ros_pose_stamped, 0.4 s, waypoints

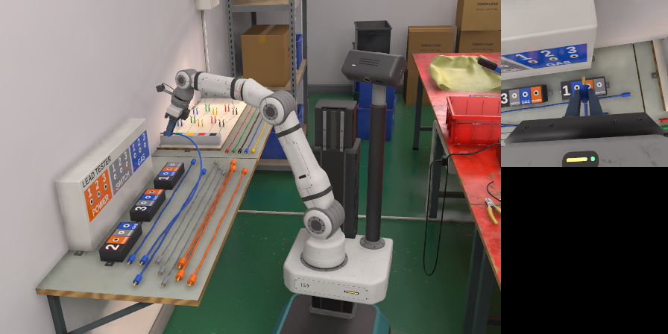R -67 -611 198, 3 -42 -91, -100 -9 1, 14. Base. Camera 1663 315 897, -86 -30 -41, -31 95 -5
pose: {position: {x: -0.0666, y: -0.6114, z: 0.1982}, orientation: {x: 0.721, y: -0.658, z: 0.159, w: 0.148}}
gripper: {position: 0.0143}
base: {forward: 0.0000, left: 0.0000, turn_left: 0.000}

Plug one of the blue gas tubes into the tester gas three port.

pose: {position: {x: -0.0440, y: -0.6509, z: 0.1580}, orientation: {x: 0.733, y: -0.644, z: 0.163, w: 0.145}}
gripper: {position: 0.0000}
base: {forward: -0.0001, left: 0.0000, turn_left: 0.000}
